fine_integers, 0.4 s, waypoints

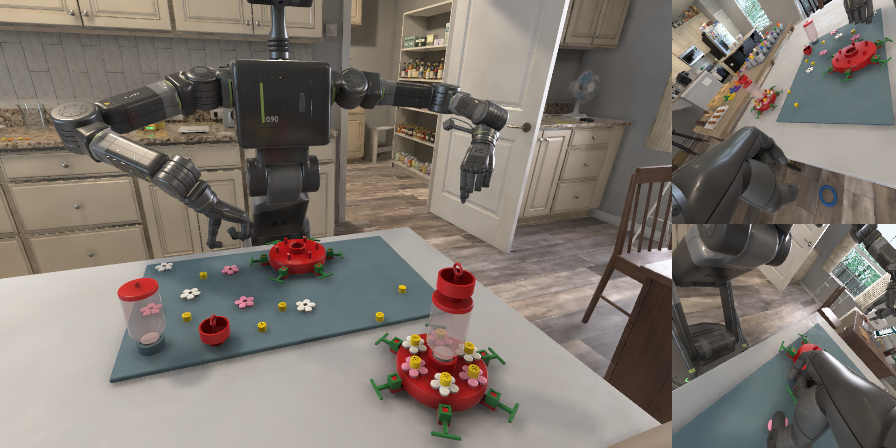R 333 -192 61, 0 0 -100, -34 94 0, 29, tips 16 17 107, 16 77 107, 6 44 74, -10 40 66, -21 39 59. L 412 413 164, 0 -1 -100, -70 71 -1, 16, tips 15 -25 125, 15 -69 125, 6 -43 74, -10 -41 65, -22 -39 60. Base. Camera 1160 -195 462, -87 29 -39, 31 95 2
33317,-19189,6143,-5412,30931,-18,2861,1594,1663,10732,1636,7682,10706,582,4366,7398,-993,3974,6590,-2088,3893,5922,41217,41287,16447,11901,-29056,119,1617,1473,-2492,12472,1505,-6877,12523,643,-4340,7429,-1014,-4074,6547,-2160,-3933,5956,0,0,0

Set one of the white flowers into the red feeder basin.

31690,-29781,5449,2500,31296,-16,2935,1585,1625,10685,1612,7752,10673,635,4375,7480,-1001,4031,6670,-2056,3884,5955,41171,41259,16476,11894,-29053,105,1609,1480,-2493,12476,1440,-6927,12519,625,-4370,7386,-1018,-4076,6563,-2073,-3931,5885,-10,-12,2
